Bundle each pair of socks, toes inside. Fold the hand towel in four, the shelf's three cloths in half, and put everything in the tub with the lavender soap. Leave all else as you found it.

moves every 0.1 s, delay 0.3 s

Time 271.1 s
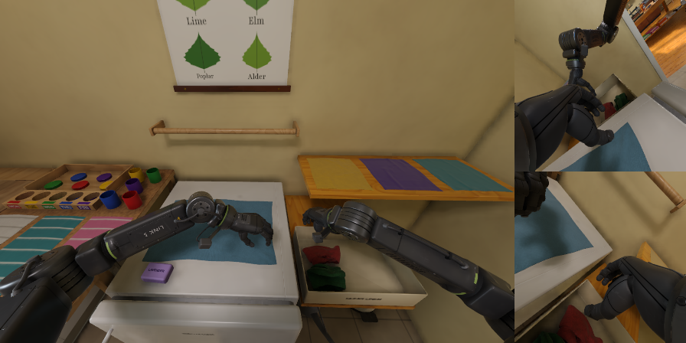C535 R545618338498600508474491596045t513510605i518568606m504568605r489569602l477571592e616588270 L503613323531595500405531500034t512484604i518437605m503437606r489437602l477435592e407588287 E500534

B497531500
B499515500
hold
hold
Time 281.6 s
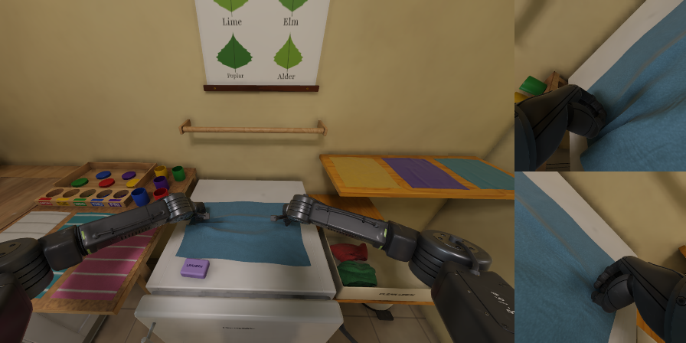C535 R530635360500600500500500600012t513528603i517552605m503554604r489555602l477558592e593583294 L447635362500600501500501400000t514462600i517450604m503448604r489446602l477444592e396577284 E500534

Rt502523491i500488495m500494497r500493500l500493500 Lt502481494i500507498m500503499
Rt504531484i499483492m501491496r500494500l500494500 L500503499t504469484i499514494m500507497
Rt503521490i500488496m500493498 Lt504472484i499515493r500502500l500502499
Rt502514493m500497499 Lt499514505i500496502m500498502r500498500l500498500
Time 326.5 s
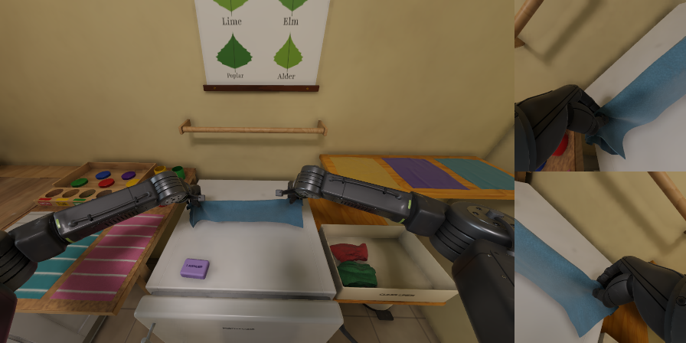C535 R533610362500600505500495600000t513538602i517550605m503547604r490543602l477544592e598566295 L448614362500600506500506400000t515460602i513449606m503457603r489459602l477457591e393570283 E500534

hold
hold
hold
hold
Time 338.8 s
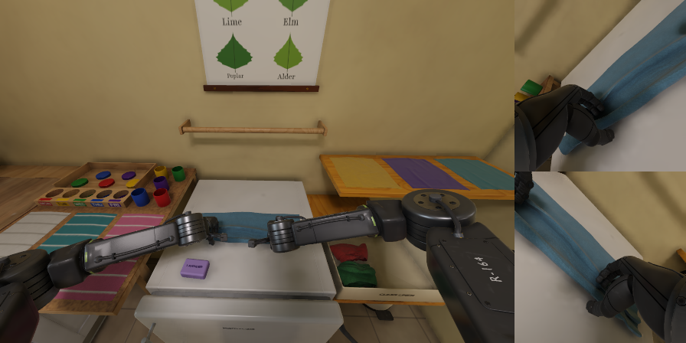C535 R515635339500600502500498600035t513517604i518564605m503564605r489563602l476565592e585564302 L463634343500600502500502400035t513484604i517436605m503435605r489438603l477436592e397583282 E500534

R501500497t500504500i500496500m500495500l501496500 L501499497t500497500i500504500m500505500l500503500
Ri500496500m500495500r500495500l500495500 L501499497t500497500i500504500m500505500r500505500l500504500
R501499497t500504500i500496500m500495500 Lt500497500i500504500m500505500l500504500
Rt500504500i500496500m500495500r500496500l500495500 L500499497t500496500i500504500m500505500r500505500l500505500
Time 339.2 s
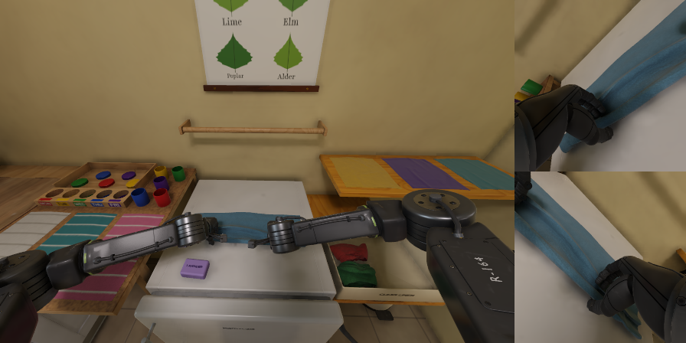C535 R515634339500600502500498600028t513520604i518560605m503560605r489558602l477560592e585564302 L463634343500600502500502400027t513480604i517441605m503440605r490442603l477440592e397583282 E500534

R500499497i500496500m500495500r500497500 L500500497i500504500m500504500
Rt500504500i500496500m500495500r500495500l500495500 L500500497t500496500i500504500m500505500r500505500l500505500
R500500497t500504500i500496500m500495500 L500500497t500496500i500505500m500504500
Rt500504500i500495500m500495500r500495500l500495500 Lt500496500i500505500m500505500r500505500l500505500
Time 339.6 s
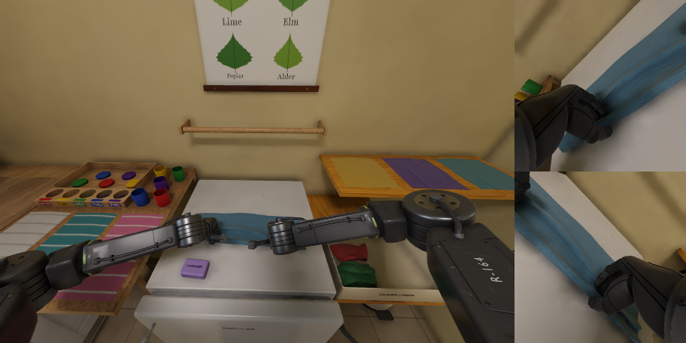C535 R515634338500600502500498600018t513524604i518555605m503554605r489553602l477555592e585564302 L463634342500600502500502400018t513477604i517446605m503446605r490447603l477445592e396583282 E500534

R501500497t500504500i500495500m500495500r500495500l500494500 L500499497t500496500i500505500m500505500r500506500l500506500
Rt500504500i500495500m500494500r500495500l500494500 Lt500496500i500505500m500505500r500506500l500506500
Rt500504500i500495500m500494500r500495500l500494500 Lt500496500i500505500m500505500r500506499l500506500
Rt500505500i500495500m500494500r500495500l501494499 Lt500496500i500505500m500505500r500506499l500506500
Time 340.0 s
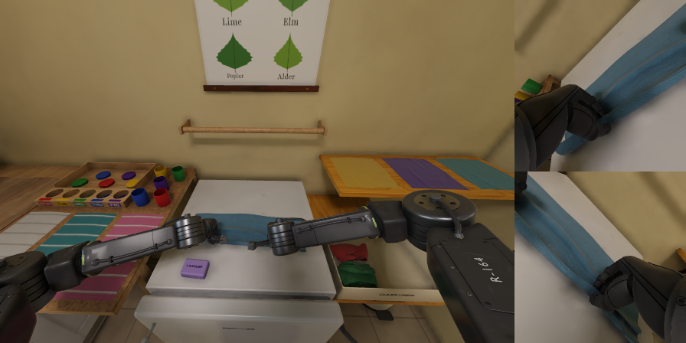C535 R515635338500600502500498600007t513529604i518550605m503548606r489547602l476549592e585564302 L463635341500600502500502400007t513472604i517452605m503452605r490453603l477451592e396583281 E500534

R500499499t500505500i500494500m500494500r500495500 Lt500496500i500506499m500506500
Rt500505500i500494499 Lt500494500i500506498
Rt500507499i499494498l500499500
Rt500508499i499496499 Lt501490497i499506498m501504498
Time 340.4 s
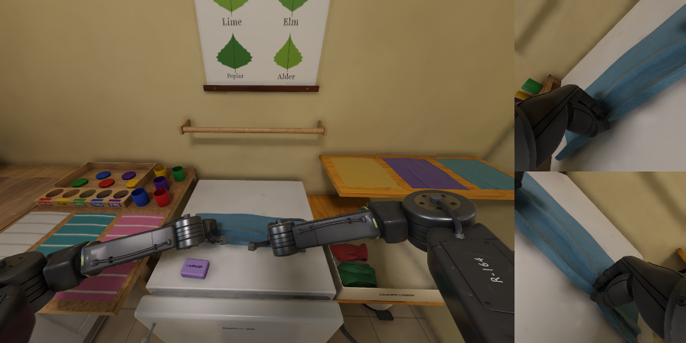C535 R515635337500600502500498600000t513532605i518545606m503542606r489542602l476543592e586564302 L463634341500600502500502400000t513469605i518456606m503458606r489459602l477457592e396583281 E500534

Rt501515495i499492497m501495497 Lt502480493i499510496m501506497
Rt502522490i498487494m501493495 Lt503473487i498515493m501508495
Rt503527487i498484493m501491495
Lt503474488
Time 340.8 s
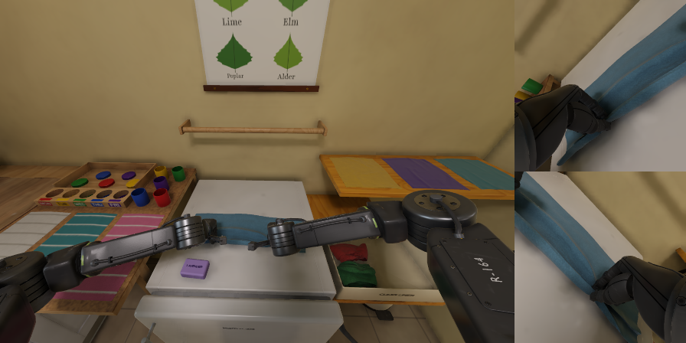C535 R515634337500600502500498600000t513532606i518543606m503540607r489539602l477540592e585564302 L463634341500600502500502400000t512469606i518457606m503460606r489462602l477460592e396583281 E500534

Rm501493496
hold
hold
Rm500492495
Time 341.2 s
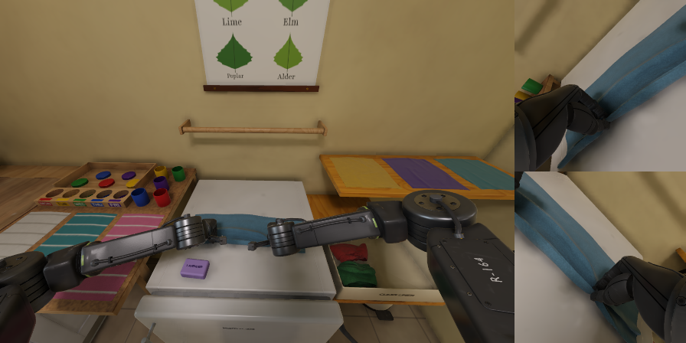C535 R515634337500600502500498600000t514532606i517542606m507540607r489539602l477540592e585564302 L463634341500600502500502400000t512468605i518458605m502461606r489462602l477460592e396583281 E500534

L501499498
R501496498501500500500e499494501 L501496497502500499500
R500493497503500500500e500492501 L501493496503500499500
R500489496505500500500e497488502 L500489495505500500500
R500488496506500500500e497487502 L500488494506500500500
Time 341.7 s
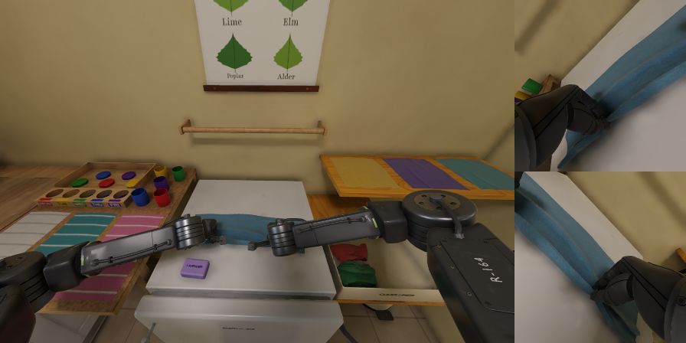C535 R515634337500600502500498600000t513533606i517542606m503539606r489539602l477540592e585564302 L463634341500600502500502400000t512468605i518458605m502461606r489462602l477460592e396583281 E500534

R501487494507500500500e498485502 L500487492507500500500
R501486493507500500500e498486502 L500486490507500500500
R502486491508500500500e498486501 L499486488507500500500
R502485490507500500500e500488500 L499486488507500500500
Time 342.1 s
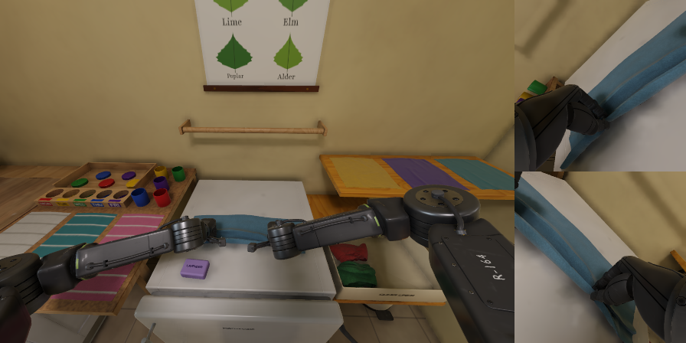C535 R515632337500600506500494600000t513533605i517542606m503539606r489539602l477540592e585561303 L463632340500600507500507400000t512468605i518458605m502461606r489462602l477460592e395582280 E500534

R502490492505500500500e500492500 L499490490505500500500
Re501495500
hold
hold
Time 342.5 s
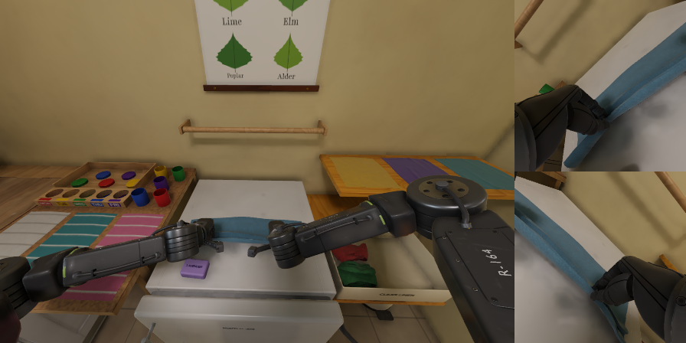C535 R515627335500599515500485599000t513533605i517542606m503539606r489539602l477540592e585556303 L463627337501599515500515401000t512468605i518458605m502461606r489462602l477460592e392582278 E500534

hold
hold
hold
R501503497501500500500e498500501 L501503497501500500500
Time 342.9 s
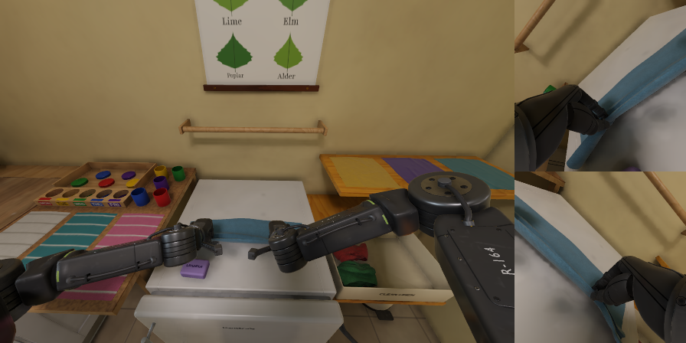C535 R515626334500599517500483599000t513533605i517542606m503539606r489539602l477540592e584555303 L463626336500599517501517401000t512468605i518458605m502461606r489462602l477460592e392581277 E500534

R501507495502500500500e496500502 L501507495502500500500
R501510494503500500500e493500503 L501510494503500500500
R500510493503500500500e492501503 L500511493503500500500
R500510493503500500500e492503503 L500511493503500500500e499505496
R500511493503500500500e494505503 L500511493503500500500e500505496
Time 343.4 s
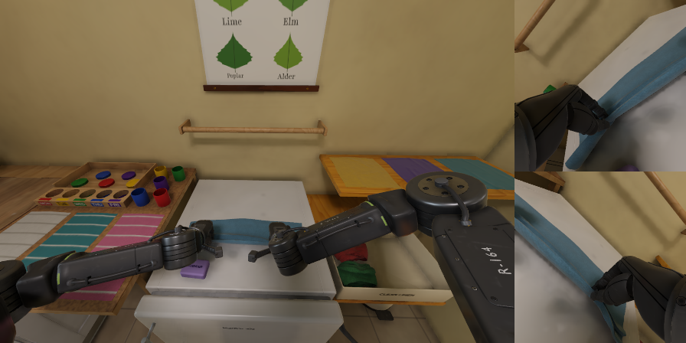C535 R515627333500598518500482598000t513533605i517542606m503539606r489539602l477540592e584555303 L463627335500598518501518402000t512468605i518458605m502461606r489462602l477460592e392582277 E500534

R501510493503500500500e493503503 L500510493503500500500
R501511494503500500500e491503504 L500510493503500500500
R501507496e494500502 L500507495
hold
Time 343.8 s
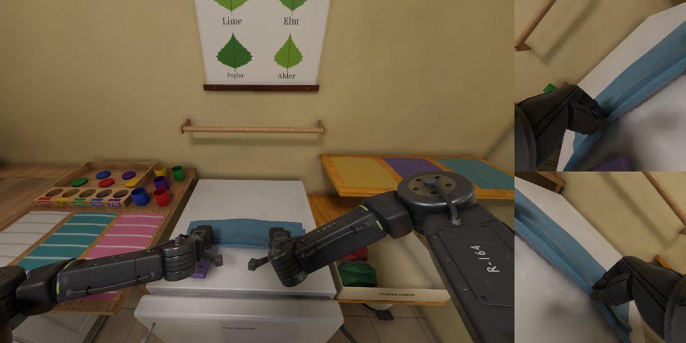C535 R515631331500598522500478598000t513533605i517542606m503539606r489539602l477540592e581555304 L463631333500598522501522402000t512468605i518458605m502461606r489462602l477460592e391584275 E500534

R501501498
hold
hold
hold
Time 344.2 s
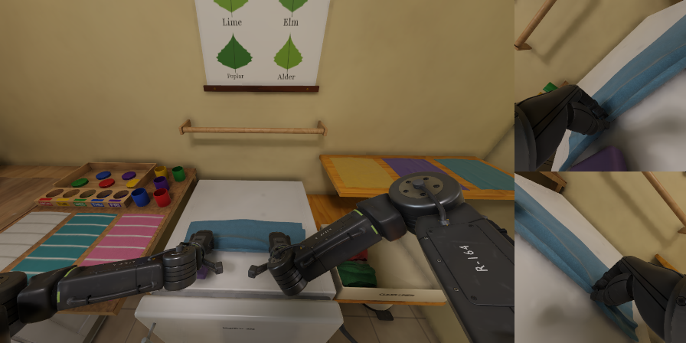C535 R515633330500597524500476597000t513533605i517542606m503539606r489539602l477540592e579556305 L463634332501597524501524403000t512468605i518458605m502461606r489462602l477460592e391586274 E500534

Rt502523490i499488495m501495497r500501500l500502500 Lt503477490i498512495m502505497r500498501l500499500
Rt501510495i500498498m500504498r500507500l498507501 Lt502490496i499501499m501496499r499492501l498492501
Rt500494499i501512501m500515500r500515501l499515501 Lt501506499i500487501m500486500r499484501l498482501
Rt500487499i500515500m499520501r500515500l500516500 Lt500512500i500485501m500484500r499483500l500485500
Rt500485500i500515499m500516500r501510500 Lt500514500i500484499m501484500r501488500l501490499
Rt500490500i500508499m500507499r500507499l501506499 Lt500509500i500492499m501492500r501493499l501495499
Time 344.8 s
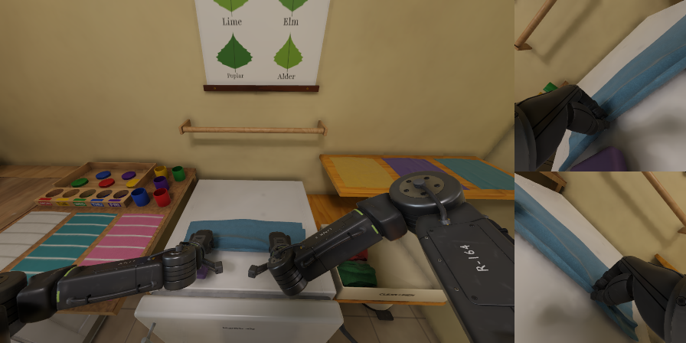C535 R515633330500597524500476597000t513534605i518544606m504542605r489542602l476544592e579556305 L463633332501597524501524403000t512468605i518457606m503458605r489457603l476456593e391586274 E500534

Rt500497500i500502500m500501499l501504500 Lt500503500l501496499
Rm500499500r500503500 Li500501500r500499500
Ri500499500
hold
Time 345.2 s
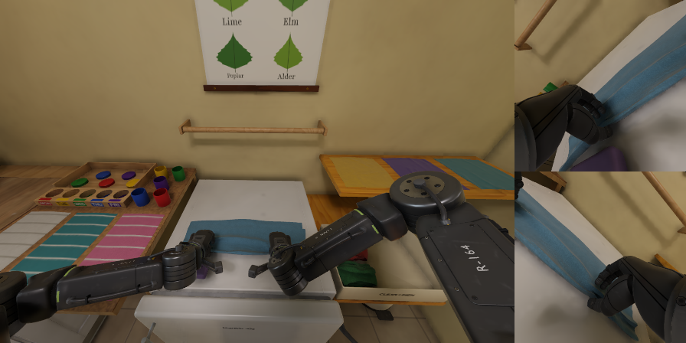C535 R515633330500597524500476597026t513520604i518559605m503559605r489557602l477558592e579556305 L463633332501597524501524403025t513480604i518441606m503442605r489442602l476441592e391586274 E500534

hold
R500496497r500501500 L501496497500500501500i500499500
R500492495499500500500t500499500i500501500m500501500r500502500l500501500 L501492496499500501500t500501500m500499500r500499500l500499500
R500489495498499500500 L501489495498500501500
R500487496497498500500t500497500i500503500m500503500r500503500l500503500e504487498 L500486495497500501500t500502500i500498500m500498500r500498500l500498500
R502487498497495500500t500497500i500503500m500503500l500503500e509485496 L495484496496500500500r500498500l500498500
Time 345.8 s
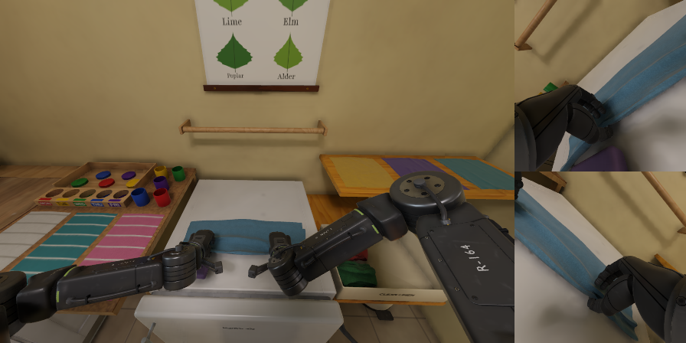C535 R515633330500597524500476597024t513521604i518558605m503558605r490558602l477560592e579556305 L463633332500597524501524403025t513480605i518442606m503442605r489442602l477440592e391585274 E500534

R504486500497491500500r500502500e513482493 L489481497495500500500
R507485501497489500500t500496500i500504500m500504500r500504500l500504500 L481478497495500500500t500502500i500498500m500498500r500498500l500498500
R508484502497488500500t500497500i500502500m500502500r500502500l500502500 L476476497495500500500
R508483503496488500500t500494500i500505500m500505500r500505500l500505500 L471475497495500500500t500503500i500497500m500497500r500497500l500497500
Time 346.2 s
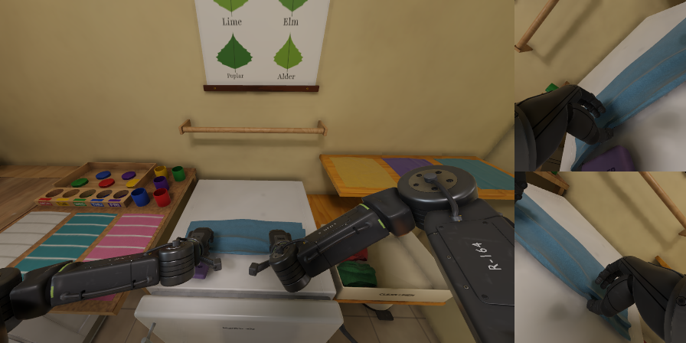C535 R515629329499598521496479598030t513518604i518561605m503561605r490561602l477563592e580552304 L462628331500598520500520402028t512481605i518440606m503440605r489440602l477438592e391584274 E500534

R508485503496488499500t500498500i500502500m500502500r500502500l500502500e524487487 L468474496495501500500t500502500i500499500m500499500r500499500l500499500
R507486504497486499500t500494500i500506500m500506500r500506500l500505500e525494486 L467474495497502500500t500503500i500497500m500497500r500497500l500497500
R506488504498483499500t500498500i500502500m500502500r500502500l500502500e526500485 L468474492499504500500t500502500i500499500m500499500r500499500l500499500
R505489505498481500500t500493500i500507500m500507500r500507500l500507500e523498485 L468475489501506500500t500503500i500497500m500497500r500497500l500497500
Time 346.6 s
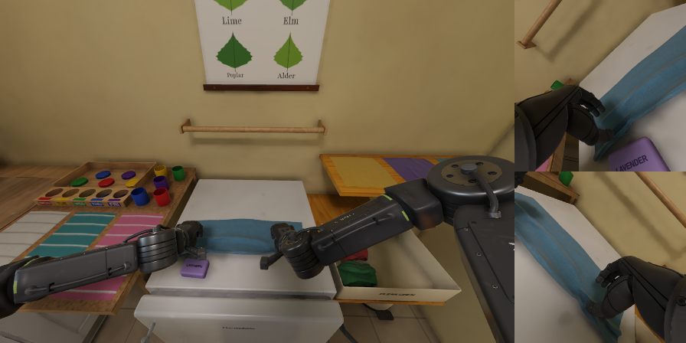C535 R517623330497599516483483597038t513514604i518565605m503565605r490565602l477567592e587546301 L454620330500599514500514401033t512483605i518438606m503438605r489437603l477436592e385576270 E500534

R504490506498480500500t500498500i500502500m500502500r500501500l500502500e519494486 L467474486502507500500t500502500i500499500m500499500
R503491507499480499500t500493500i500506500m500506500r500506500l500506499e516494488 L466473482503508500500t500502500i500497500m500498500r500497500l500497500
R503492507499480499500t500498500i500501500m500501500r500501500l500501500e514496489 L464473480503508500500i500499500l500499500
R502492508499479499500t500493500i500507500m500507500r500507500l500505499e511498491 L463473477503508500500t500502500i500498500m500498500r500498500l500498500
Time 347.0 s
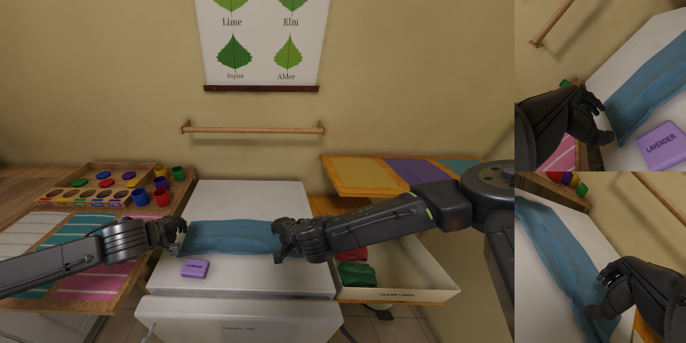C535 R519620331495599512464487592048t513509604i518570605m503570605r489571602l477573592e596545296 L442613327500599513495513401038t512486605i518436606m503435605r489435603l477433592e378568259 E500534

R502493509499480500500t500494500i500506500m500506500r500506500l500504498e508497493 L464474477503507500500m500498500
R501495507499486500500e505497496 L475481483503505500500
L487490490
R501499501
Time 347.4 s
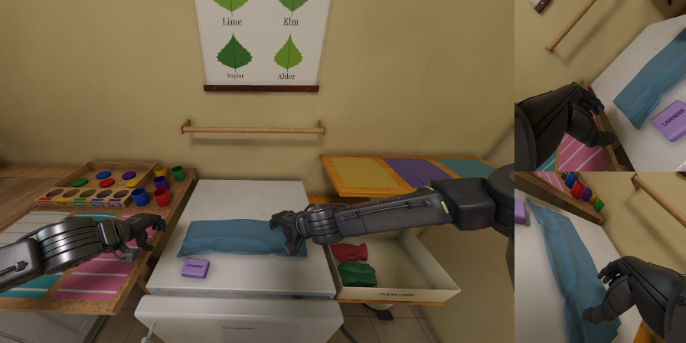C535 R520617334494599510443489581059t512504604i518575605m503575606r489575603l477576591e601543292 L430603321502599516486516402041t512488605i518434606m503433605r489433602l477431592e373559241 E500534

hold
hold
hold
hold
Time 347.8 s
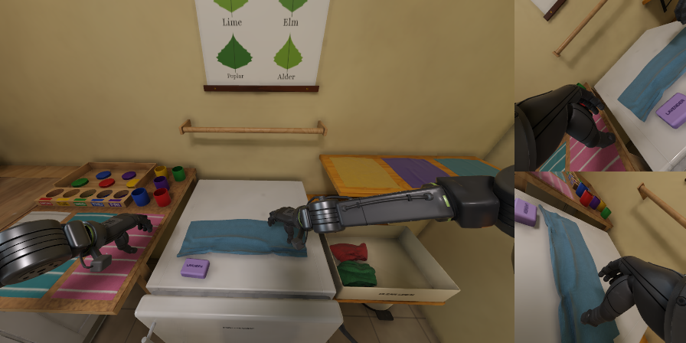C535 R520617336493599508436489576066t512500604i518578605m503579605r489579602l477577591e602542292 L425600318502598518483518403043t512488605i518433606m503432605r489432602l477430592e373554229 E500534

hold
hold
L501500499
hold
hold
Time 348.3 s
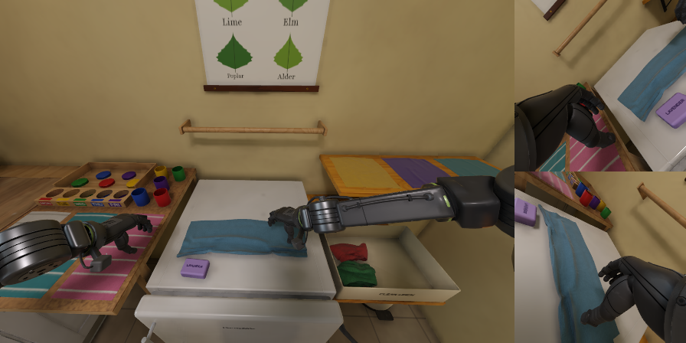C535 R520617336493599508436489576066t512500604i518579605m503579605r489579602l477577591e602542291 L425600318502598518483518403043t512488605i518433606m503432605r489432602l477430592e373554229 E500534

hold
R492500502500493500500i500501500m500501500r500501500l499504499
R483502506499486499500t500499500e481492512
R475503509499480498500r500501500e472490517
R473504510499479498500t500498500i500501500m500502500r500502500l500502499e468490518
R473506509499479499500e463488518
R474506510499479499500i500502500e463491517
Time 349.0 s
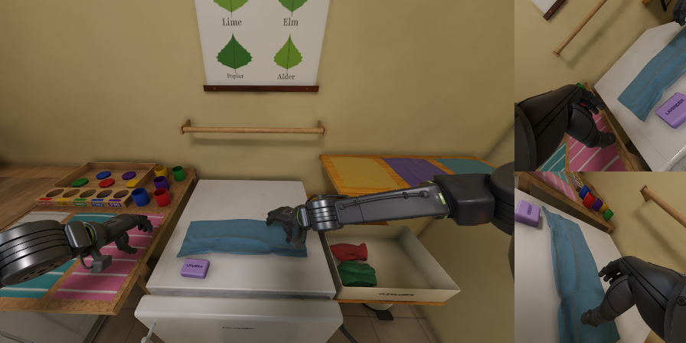C535 R518617337493600507431490572067t512500604i518579605m503579605r489579602l477580590e599541293 L425600318502598518483518403043t512488605i518433606m503432605r489432602l477430592e372554229 E500534

R475507510500479499500t500499500l500501500e470505516
R475507510500479499500m500501500r500501500e484527514
R475510508500479499500
R476511507499478499500
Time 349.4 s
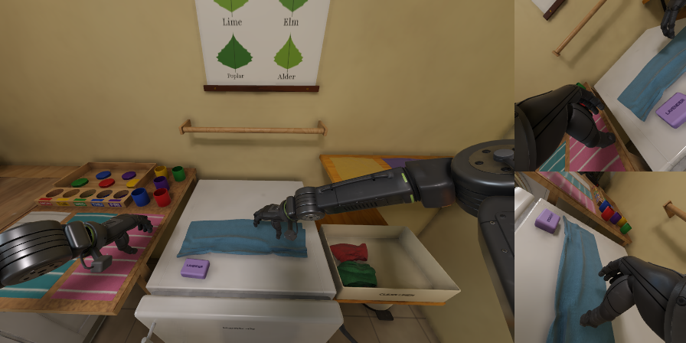C535 R509619340494600504415493553070t512498604i518580605m503581605r489581603l476581589e588537299 L426600318502598518483518403043t512488605i518433606m503432605r489432602l477430592e373554229 E500534

R477513506499478499500
R478514506500478499500
R478517506500479499500
R479517505500480499500
